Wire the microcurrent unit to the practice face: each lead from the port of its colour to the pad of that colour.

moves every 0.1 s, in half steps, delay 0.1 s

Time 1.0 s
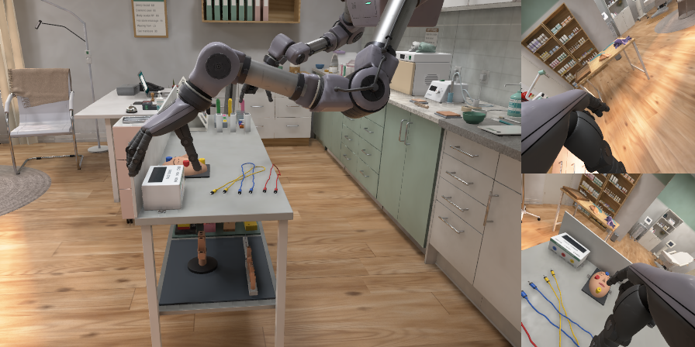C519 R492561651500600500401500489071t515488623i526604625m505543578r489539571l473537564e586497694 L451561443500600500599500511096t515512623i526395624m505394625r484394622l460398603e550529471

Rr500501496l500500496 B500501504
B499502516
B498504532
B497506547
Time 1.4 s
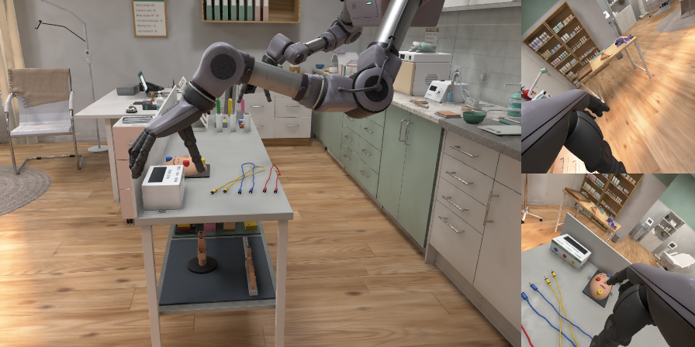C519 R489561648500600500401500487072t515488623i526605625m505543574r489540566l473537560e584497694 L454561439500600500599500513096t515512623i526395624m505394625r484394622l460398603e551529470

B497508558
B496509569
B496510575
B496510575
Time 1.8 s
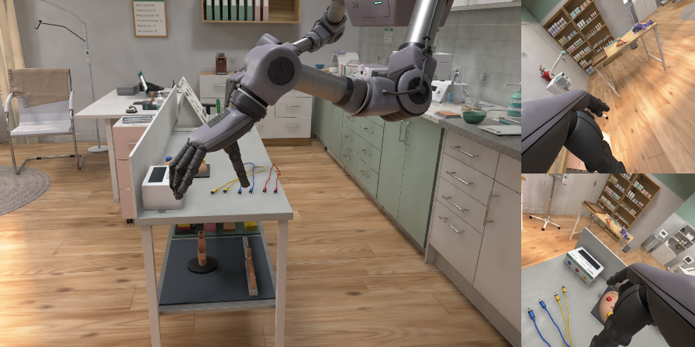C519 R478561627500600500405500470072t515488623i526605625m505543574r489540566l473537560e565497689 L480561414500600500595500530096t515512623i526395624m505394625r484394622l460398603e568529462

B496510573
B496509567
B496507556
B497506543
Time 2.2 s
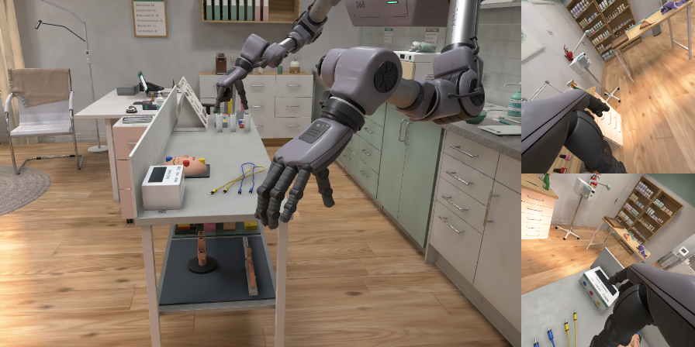C519 R470562600500600500413500451072t515488623i526605625m505543574r489540566l473537560e542497678 L514561392500600500587500549096t515512623i526395624m505394625r484394622l460398603e592529457

B498504528
B500502512
hold
hold
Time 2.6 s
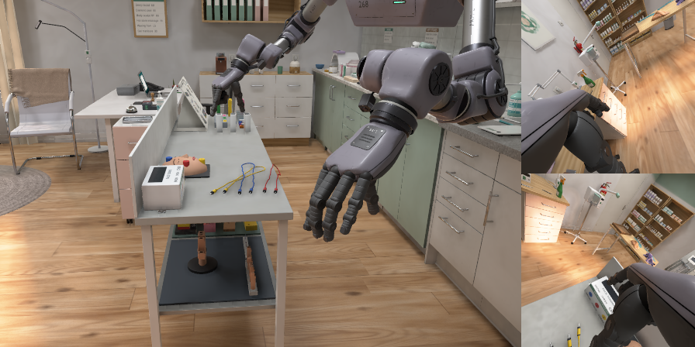C519 R469561591500600500416500445072t515488623i526605625m505543574r489540566l473537560e533497672 L527561386500600500584500555096t515512623i526395624m505394625r484394622l460398603e603529456

hold
hold
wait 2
R500508500e500508500 L500508500e500508500
R500522500e500522500 L500522500e500522500
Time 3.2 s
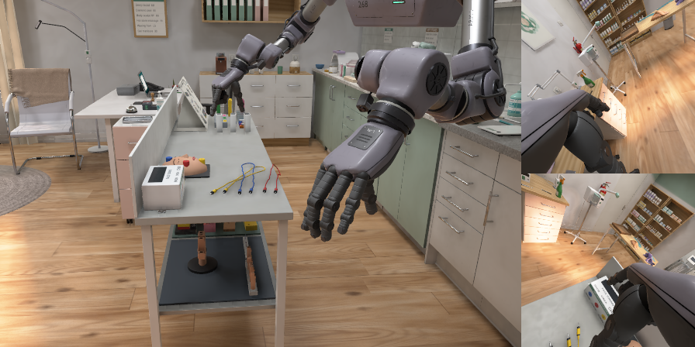C519 R469561591500600500416500445072t515488623i526605625m505543574r489540566l473537560e533497672 L527561387500600500584500555096t515512623i526395624m505394625r484394622l460398603e602529456

R500536500e500538500 L500536500e500536500
R500548500e514562494 L500548500e500544502
R500554498e526580486 L500554500e500544502
R500550498e516568490 L502550500e500544502
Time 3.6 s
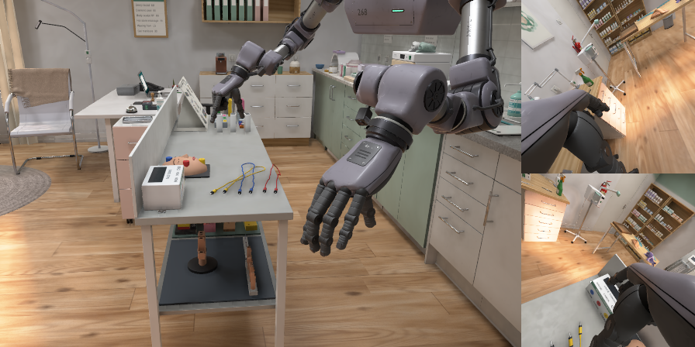C519 R469568591500600500416500445072t515488623i526605625m505543574r489540566l473537560e535505671 L527568387500600500584500555096t515512623i526395624m505394625r484394622l460398603e602535456

R500544500e502546498 L500544500e500544500
R498540502e496536502 L498540500e500544500
R500544500e502544500 L500544500e500544500
R500546498e502548498 L502544500e500544500
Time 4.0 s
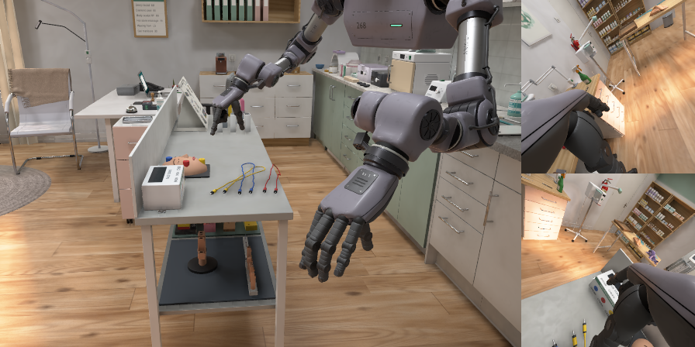C519 R469578591500600500416500445072t515488623i526605625m505543574r489540566l473537560e537517670 L526578387500600500584500555096t515512623i526395624m505394625r484394622l460398603e602544457

R500542500e498542502 L502544500e500544500
R500540500e496536502 L500540500e500542500
R500538500e492532504 L500538500e500542498
R500532500e474510512 L500530500e500542496
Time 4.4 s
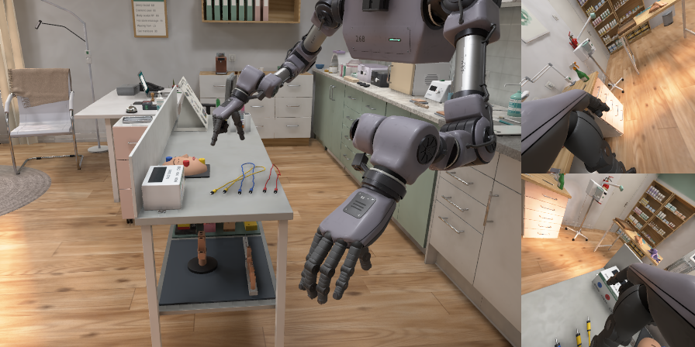C519 R469587591500600500416500445072t515488623i526605625m505543574r489540566l473537560e537526670 L527587387500600500584500555096t515512623i526395624m505394625r484394622l460398603e602553457

R500516500e476496512 L498516500e500526498
Re490494506
hold
hold
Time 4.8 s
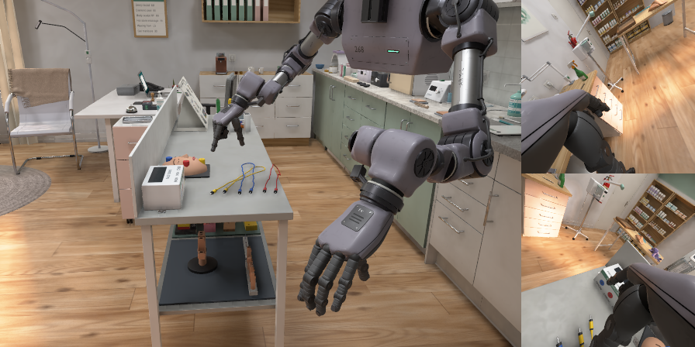C519 R469591591500600500416500445072t515488623i526605625m505543574r489540566l473537560e533527672 L526591387500600500584500555096t515512623i526395624m505394625r484394622l460398603e602559456

hold
R500502500500506500500t500501500i500499500
R500502500498512500500t500504501i500496501
R500506500496516500500t500507501i499493501
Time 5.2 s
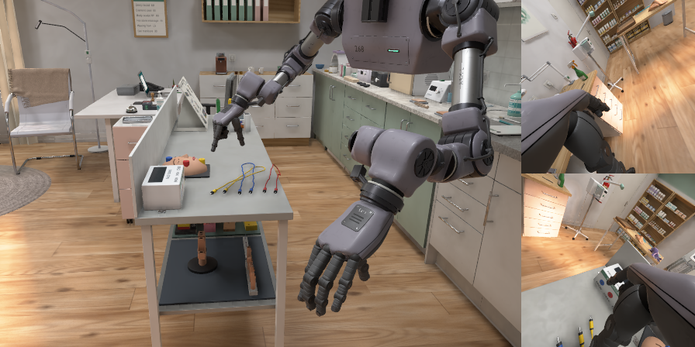C519 R469591591500600500416500446071t515488623i526605625m505543574r489540566l473537560e534528671 L526591387500600500584500555096t515512623i526395624m505394625r484394622l460398603e602559456

R498508506496520500500t500509501i499491501
R496510506496524500500t500511500i499490500
R496512506496528500500t500511498i499490497
R494518508496532500500t500511492i499489492
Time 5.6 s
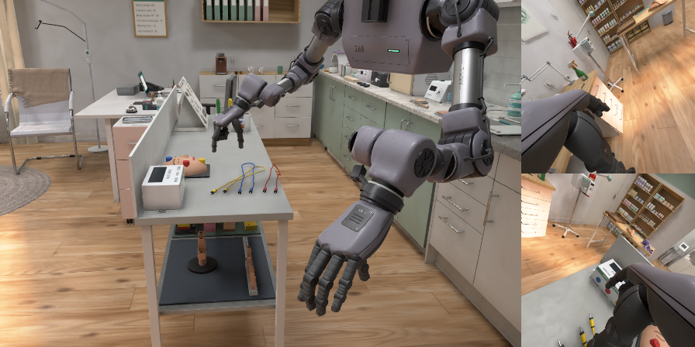C519 R468592592500600497409499458056t515498624i525594626m505543574r489540566l473537560e541537668 L527591387500600500584500555096t515512623i526395624m505394625r484394622l460398603e602559456

R492522510494536500500t500511488i499489488
R492526512494538498500t500510486i499490487
R492528512494538498500t500510491i499491491
R492530512494538500500t500510495i499491495
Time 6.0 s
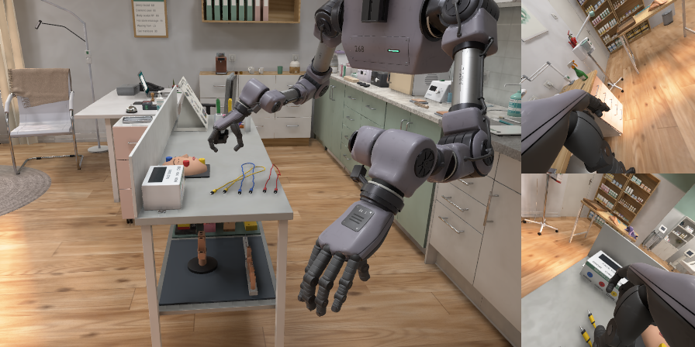C519 R467597593500600493402498482034t515513613i524579614m505543574r489540566l473537560e550549659 L527591387500600500584500555096t515512623i526395624m505394625r484394622l460398603e602559456

R492532512494540500500t500511499i499490499
R492532512494540500500t500510500i499489500
R490534512494540500500t500503500i500499500
R490534512494538500500t501509497i499492496m500500498r500500498l500501498
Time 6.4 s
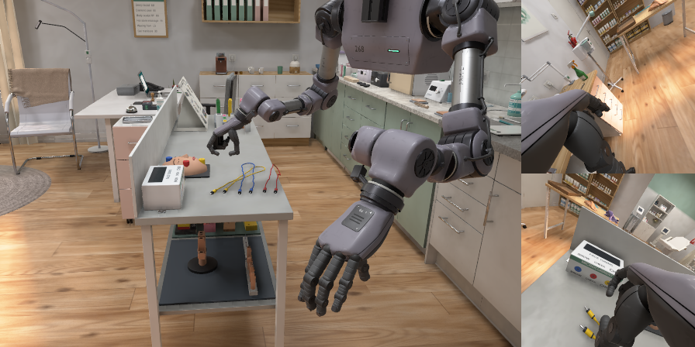C519 R465603596498599489400499510016t515525609i523567610m505543574r489540566l473537560e556558649 L527591387500600500584500555096t515512623i526395624m505394625r484394622l460398603e602559456

R490536514496538500500t500496500i500498500m500500501r500500499l500501500
R490536514496540500500t500499500i500497501m500500501r500500501
R492538512494540500500t500499501r500500501l500500501
R492540510494540500500t500503500
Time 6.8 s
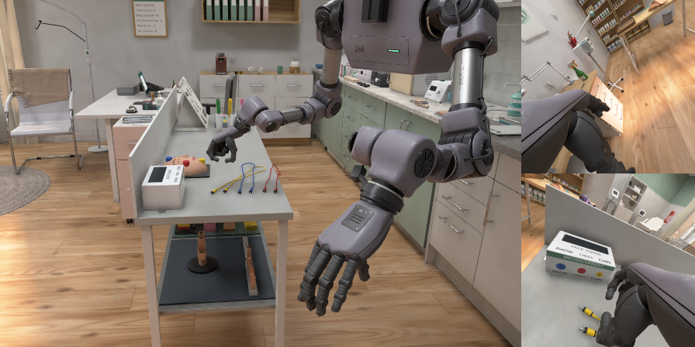C519 R463610598494599486407500537012t516526608i522563609m505543574r489540565l473538559e559563640 L527591387500600500584500555096t515512623i526395624m505394625r484394622l460398603e602559456

R492542512494538500500t500503499i500496498m500500499
R492542510494538500500t501512495i499488494m500500497r500500497l500500498
R492542510494536498500t500501500i500501500m500500499r500501500l500499500
R494540508496534498500i500504502m500500501r500500501
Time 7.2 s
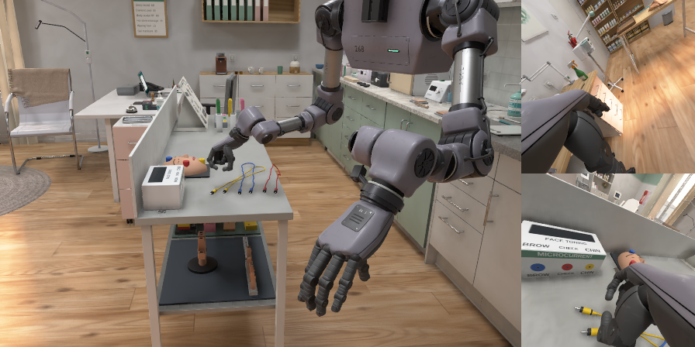C519 R461618600490598483421502561006t516531607i522559608m505543573r489540566l473538559e559567632 L527591387500600500584500555096t515512623i526395624m505394625r484394622l460398603e602559456

R494536506496530500500l500500501
R498532504496522500500
R498528504498518500500
R498524504498512500500
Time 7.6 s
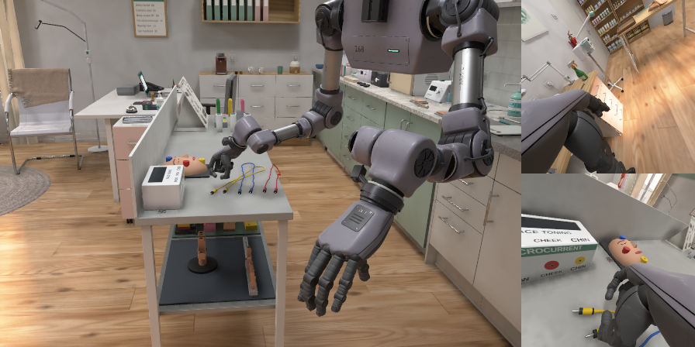C519 R460626602487598482435505576008t516530608i522563610m505543574r489540566l473538559e557570626 L527591387500600500584500555096t515512623i526395624m505394625r484394622l460398603e602559456

R500518502498508500500
R500512502
R500504500500502500500
hold
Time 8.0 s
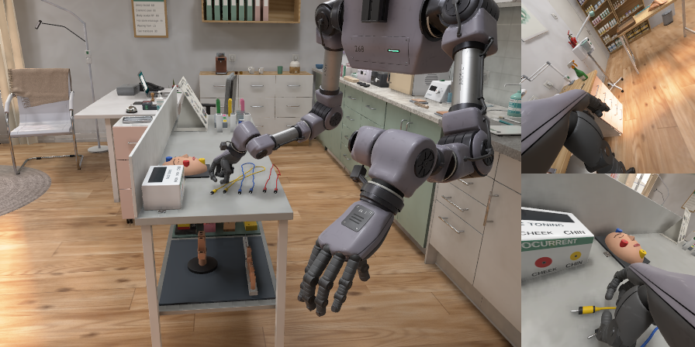C519 R460630602486597482440506580008t516530608i522563610m505543574r489540567l473538559e556570624 L527591387500600500584500555096t515512623i526395624m505394625r484394622l460398603e602559456

hold
R492512496
R486522492502498500500
R486530490
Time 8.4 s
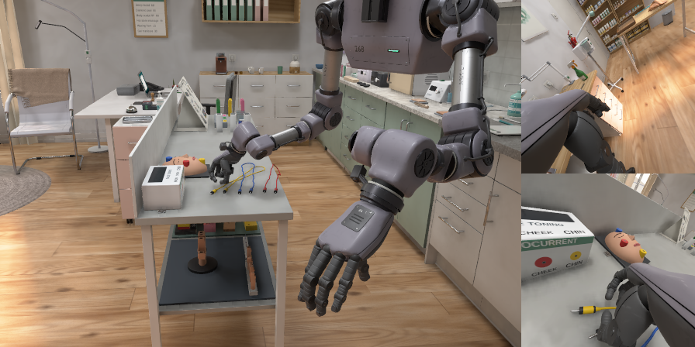C519 R460631602486597482441506580008t516530608i522563610m505543574r489540567l473538559e556571623 L527591387500600500584500555096t515512623i526395624m505394625r484394622l460398603e602559456

R494528494500498500500
R500526498
R500518500
hold
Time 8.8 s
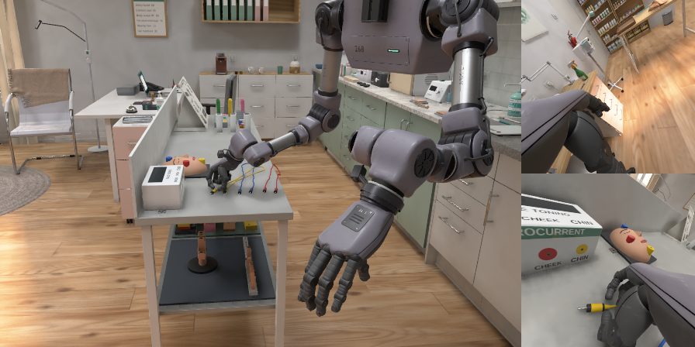C519 R458637601486597482440506579008t516530608i522563610m505543574r489540567l473538559e554572620 L527591387500600500584500555096t515512623i526395624m505394625r484394622l460398603e602559456

hold
hold
R500502500
R500504500t499500500
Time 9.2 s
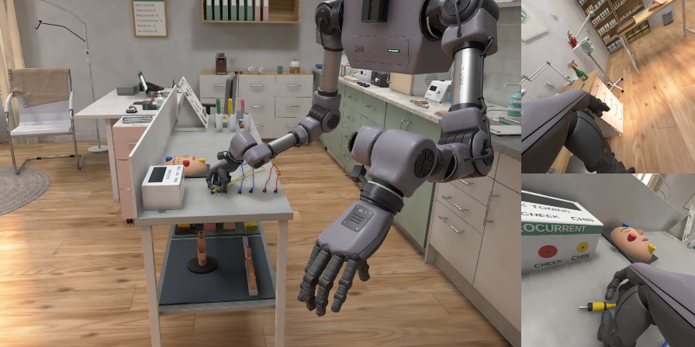C519 R458638601486597482440506580008t516530608i522563609m505543574r489540567l473538559e554572619 L527591387500600500584500555096t515512623i526395624m505394625r484394622l460398603e602559456

hold
hold
hold
R502500500t500502501i500499501
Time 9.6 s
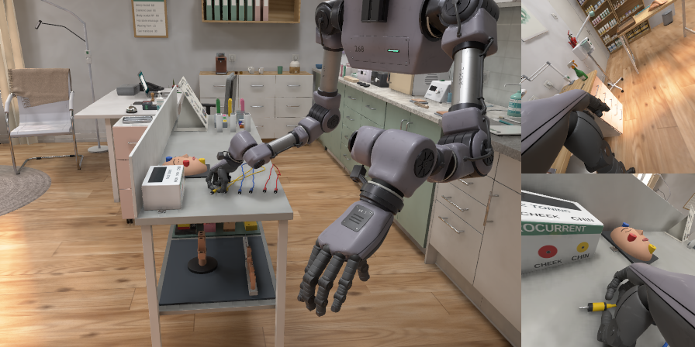C519 R457638601486597482440506580009t516529608i522562609m505543574r489540567l473538559e554572619 L526591387500600500584500555096t515512623i526395624m505394625r484394622l460398603e602559456

R502498500t500505500i500496500
Rt500505500i500495500
Rt500504500i500495500
Rt500503500i500495500
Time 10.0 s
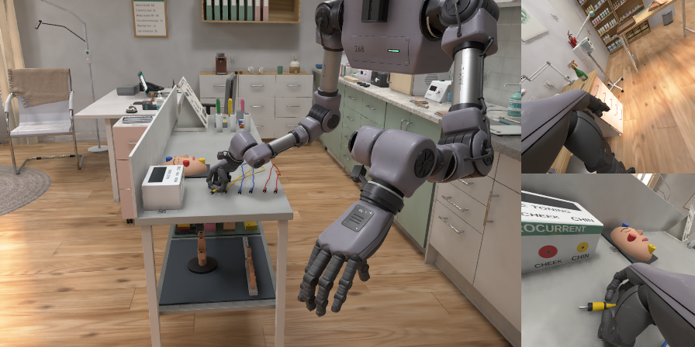C519 R458638601486597482440506580004t516533609i522559609m505543574r489540567l473538559e554572619 L527591387500600500584500555096t515512623i526395624m505394625r484394622l460398603e602559456

Ri500495500
Rt500503500i500495500
Rt500500499i500499499r500500499
Rt500502497i500498497m500500497r500500497l500500498
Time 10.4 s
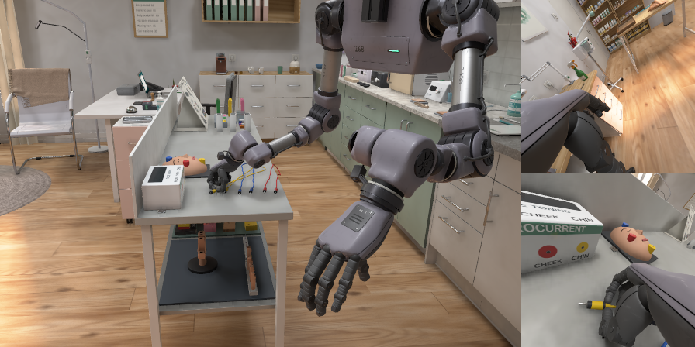C519 R458638601486597482440506580000t516535609i521554610m505543574r489540567l473538559e554572619 L527591387500600500584500555096t515512623i526395624m505394625r484394622l460398603e602559456

Rt501505496i500496496
Rt501505497m500500497r500500497l500500497
Rt501505498i500495498m500500497r500500497
Rt501503500i500497499m500500497r500500497l500500498
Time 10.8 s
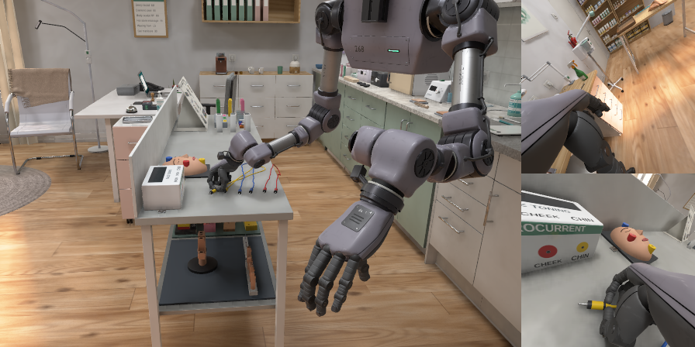C519 R458638601486597482440506580000t516536607i521553608m505544572r489540564l473538557e554572619 L527591387500600500584500555096t515512623i526395624m505394625r484394622l460398603e602559456

Rt500501501i500498500m500500497r500500497l500500498
Rm500500497l500500498
Rr500501498l500501498
Rt501503499i500497499
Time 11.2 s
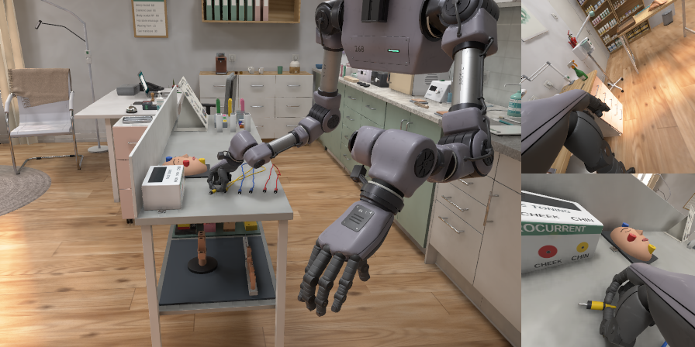C519 R458638601486597482440506580000t515536608i521553609m505544568r489540560l473538555e554572619 L527591387500600500584500555096t515512623i526395624m505394625r484394622l460398603e602559456

R500496500t501504498r500502499
R500488500i500496498m500501499l500501499
R498478502502500500500m500501498r500501499
R496466508506500498500
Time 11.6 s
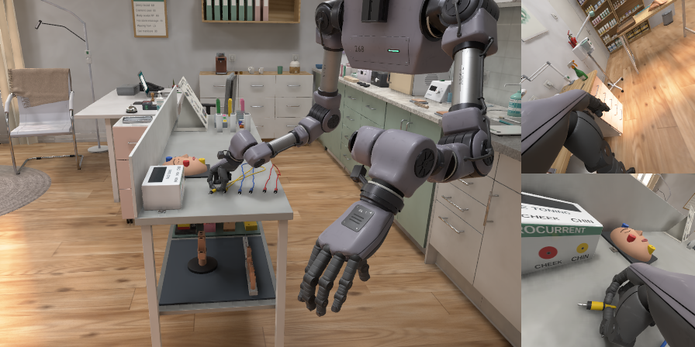C519 R458637601486597482440506579000t515536608i521553609m505544567r488542559l473539553e554572620 L527591387500600500584500555096t515512623i526395624m505394625r484394622l460398603e602559456

R492450518514498496500t501504499l500500499
R484438534530494490500 L500500500
R476432550546492484500i500496498
R469434562556492480500t501505498i500495497m500500499r500500499
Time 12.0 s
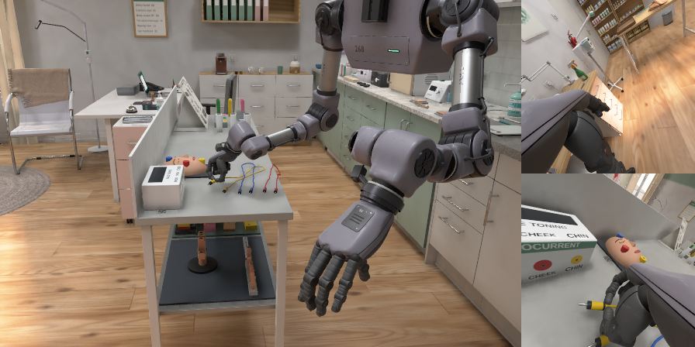C519 R456627605490599492438500579000t515537608i521553609m505545565r488542558l472539552e552571622 L527591387500600500584500555096t515512623i526395624m505394625r484394622l460398603e602559456

R467438572562492479500t501506497i500494496l500501499
R467444576562492479500t501507497i499493496m500500498r500501498
R467450578562492477500t501508497i499492496
R467458578560492477500t502509496i500492495
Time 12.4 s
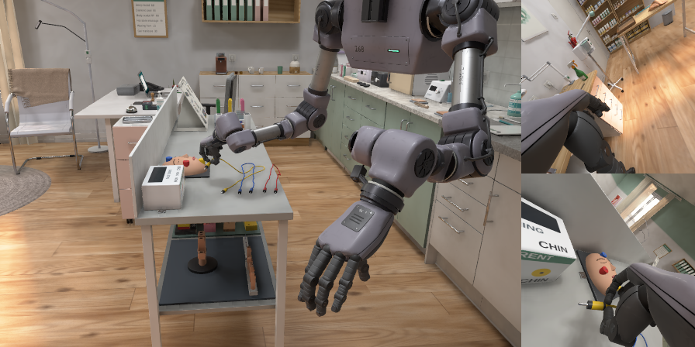C519 R450614620503594533432478570000t515537608i521552609m505545564r488542557l472540551e541570621 L527591387500600500584500555096t515512623i526395624m505394625r484394622l460398603e602559456

R467464580562490479500i499492495
R469472578560490481500t502509496i499491495
R471480576562490479500
R473490572560492479500
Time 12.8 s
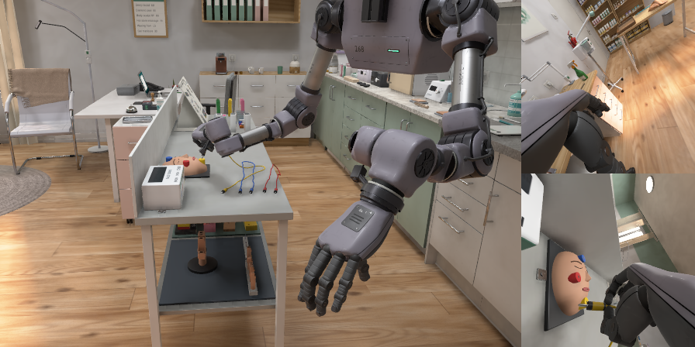C519 R444606638513571569424463553000t515538608i521552609m505545563r488543556l472540551e532568621 L527591387500600500584500555096t515512623i526395624m505394625r484394622l460398603e602559456

R475500564558490480500
R480512552552492484500
R486520538542492488500
R492526522526496492500t502507497i499493496
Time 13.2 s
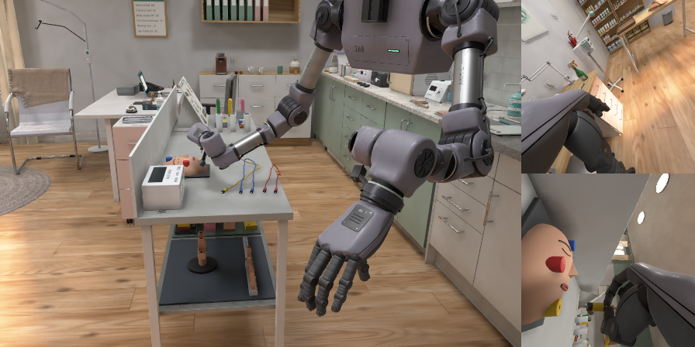C519 R439604653516536592415457531000t514538608i521551610m505545563r488543556l472540551e525566620 L527591387500600500584500555096t515512623i526395624m505394625r484394622l460398603e602559456

R496524510514498494500t502504499i500496498m500500502r500499502l500499501
Rm500500503r500499503l500499502
R500504500m500499504r500499503l500499503
hold
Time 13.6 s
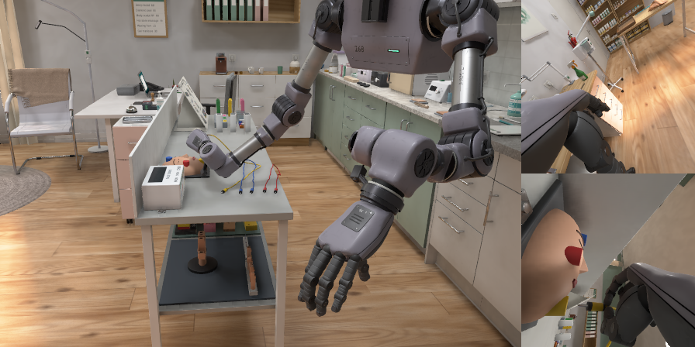C519 R438607655516522596413458524000t515537609i521552610m505544564r488542557l472539552e521566616 L527591387500600500584500555096t515512623i526395624m505394625r484394622l460398603e602559456

Rm500500502r500499502
hold
hold
R500506506
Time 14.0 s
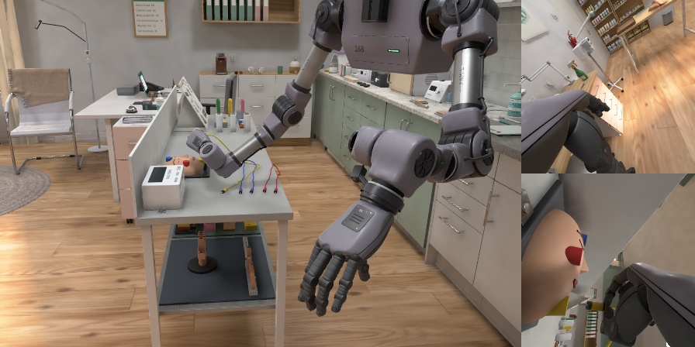C519 R438607656516523596413458524000t515537609i521552610m505544567r488541560l473539554e521566616 L527591387500600500584500555096t515512623i526395624m505394625r484394622l460398603e602559456

R502514514
R502516512
R500514506500498500500
R500510500
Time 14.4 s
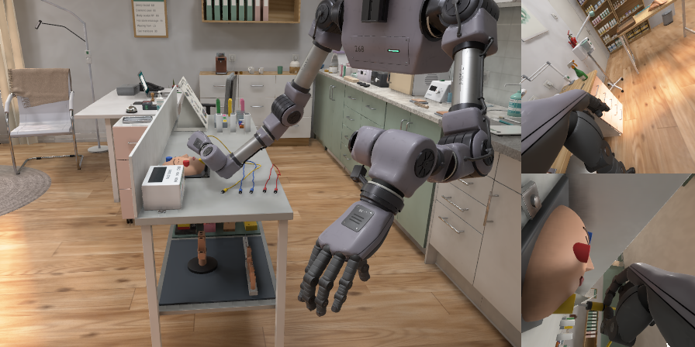C519 R438610658516523596413458524000t515537609i521552610m505544568r488541560l473539554e520565616 L527591387500600500584500555096t515512623i526395624m505394625r484394622l460398603e602559456

R500508498
R500506498
R498506500
R500506500t501506498m500500501
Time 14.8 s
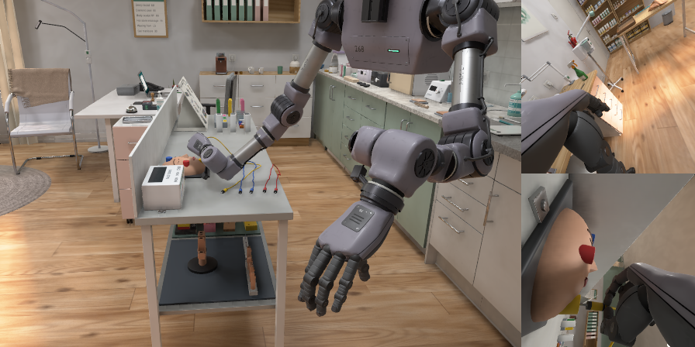C519 R438611657515523596413457523000t515537609i521552610m505544568r488541560l473539554e520565615 L527591387500600500584500555096t515512623i526395624m505394625r484394622l460398603e602559456

Rt502506497i500494496m500500499r500500499
Rt502507497r500501498l500500499
Ri499492495m500500498
Rt502508496m500500498
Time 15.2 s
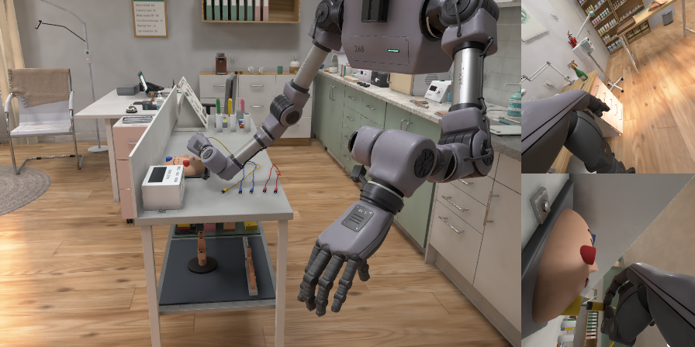C519 R438612658515523596413457523000t514538609i521552610m505544567r488542559l473539554e519565615 L527591387500600500584500555096t515512623i526395624m505394625r484394622l460398603e602559456

R502504496498498492500i499491494m500500499
R502508492498496482500t502509496r500500501
R504508490498494476500t502510495i499490493m500500501
R504508490498494474500t503510495i499489493
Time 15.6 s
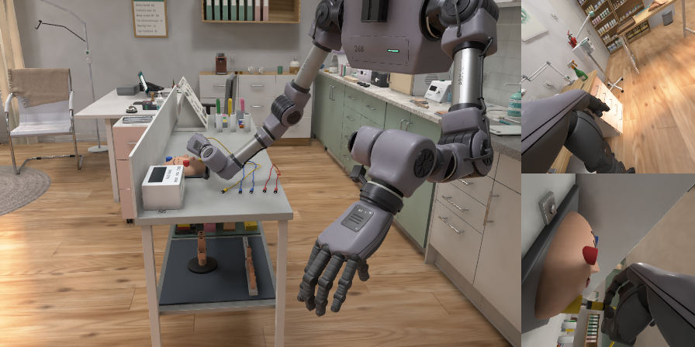C519 R438612657515522596409464522000t514539608i521553611m505544566r488542559l473539553e520565615 L526591387500600500584500555096t515512623i526395624m505394625r484394622l460398603e602559456

R506512492496496480500t503510495i499488492
R506512494498498490500t503511494i499487491
R508516496
R510522496498500496500t503513493i499486491m500500499r500500499
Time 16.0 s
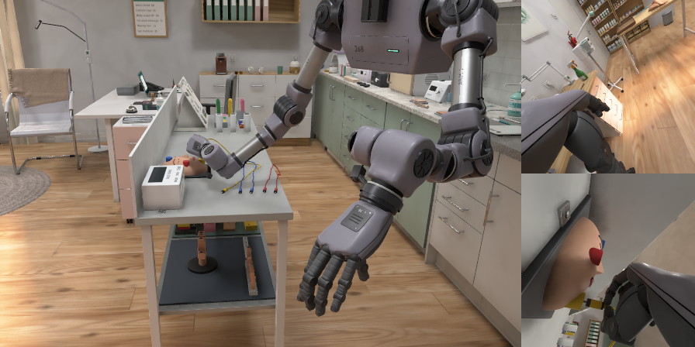C519 R438613656515522596406473520000t515539609i521553610m505544566r488542559l473539553e522566617 L526591387500600500584500555096t515512623i526395624m505394625r484394622l460398603e602559456

R512524496
R512526494t503514492i499485490l500500499
hold
R512522496t503515491i499484488m500500499r500500499
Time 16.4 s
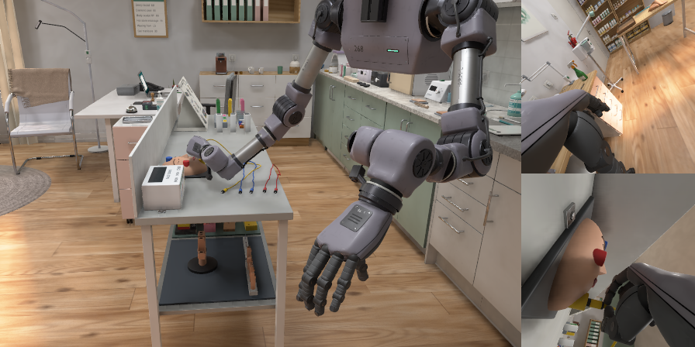C519 R438614656515522596406474520000t515539609i521553610m505544565r488542558l473539553e522566616 L526591387500600500584500555096t515512623i526395624m505394625r484394622l460398603e602559456

R510522496
R510522496498500498500t504516490i499483487m500500499r500501499l500501499
R508516496
R504510498498500498500t504517490i499482487m500501499r500501499
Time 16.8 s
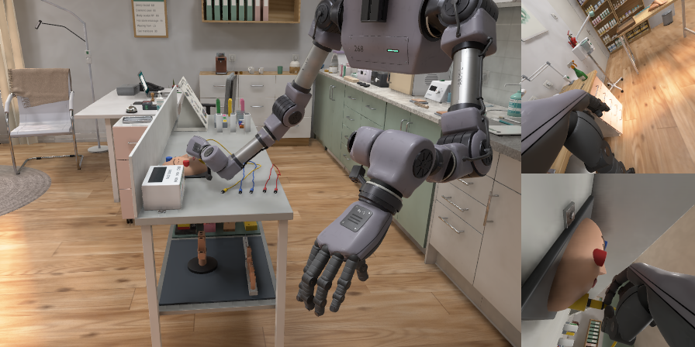C519 R438614656515522596406473520000t514539608i521553610m505544565r488542557l472540552e522566615 L526591387500600500584500555096t515512623i526395624m505394625r484394622l460398603e602559456

R504508498500500498500
hold
hold
hold
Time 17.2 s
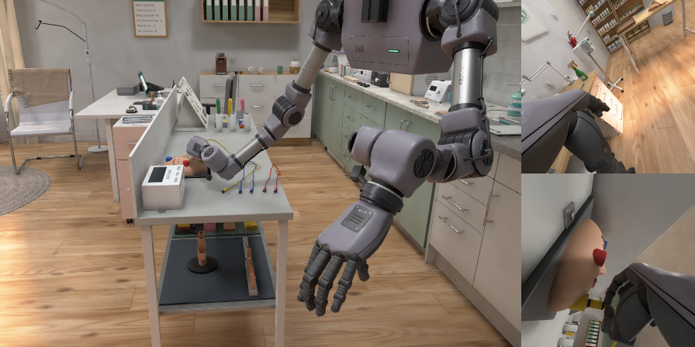C519 R438614656515522597406473520000t514539608i521552610m505545564r488543557l472540552e521566616 L526591387500600500584500555096t515512623i526395624m505394625r484394622l460398603e602559456

R502504498
R500502500500500500500
R500500500
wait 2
Rm500500499r500500499l500500499
Rt503511493i499489491m500499501r500499501l500499501
Rt502500498i500501497m500499506r500499505l500498505
